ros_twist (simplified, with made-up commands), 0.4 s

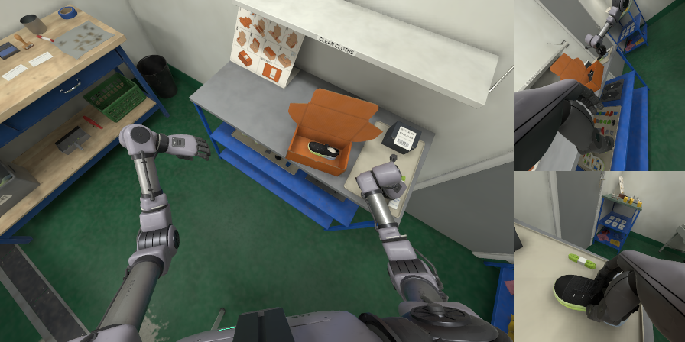R 358 -616 37, 29 -18 -94, -65 -76 -5, 42, tips 16 17 124, 23 72 125, 5 76 125, -13 74 122, -33 70 109. L 544 182 167, 12 -18 -97, 10 98 -17, 52, tips 15 -13 125, 24 -80 126, 5 -80 126, -14 -80 122, -35 -80 109. Base. Head -8 69. Camera 215 -8 788, 36 -5 -93, -14 -99 0

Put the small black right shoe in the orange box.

right_twist: {linear: {x: -0.003, y: 0.000, z: 0.029}, angular: {x: 0.00, y: 0.00, z: 0.00}}
right_gripper: {position: 0.024}
right_thumb: {thumb_x: 0.000, thumb_y: 0.011, thumb_z: 0.000}
right_index: {index_x: -0.003, index_y: -0.009, index_z: -0.002}
right_middle: {middle_x: 0.000, middle_y: -0.003, middle_z: 0.000}
right_ring: {ring_x: 0.000, ring_y: -0.002, ring_z: -0.002}
right_little: {little_x: 0.000, little_y: -0.003, little_z: 0.000}
left_twist: {linear: {x: 0.000, y: 0.000, z: 0.000}, angular: {x: 0.00, y: 0.00, z: 0.00}}
left_gripper: {position: 0.052}
left_thumb: {thumb_x: 0.000, thumb_y: 0.000, thumb_z: 0.000}
left_index: {index_x: 0.000, index_y: 0.000, index_z: 0.000}
left_middle: {middle_x: 0.000, middle_y: 0.000, middle_z: 0.000}
left_ring: {ring_x: 0.000, ring_y: 0.000, ring_z: 0.000}
left_little: {little_x: 0.000, little_y: 0.000, little_z: 0.000}
cmd_vel: {linear: {x: 0.000, y: 0.000}, angular: {z: 0.000}}
head: {pan: 0.00, tilt: 0.00}
